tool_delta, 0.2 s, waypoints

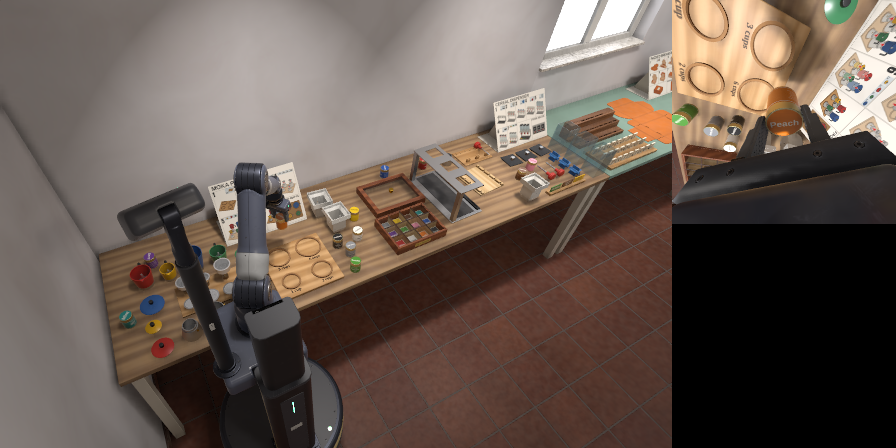R -223 1274 1278, 8 98 19, -92 0 39, 49. Base. Camera 1510, 1 72 70, 100 -1 0

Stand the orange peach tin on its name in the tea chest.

R498499501500500500490 B500444499
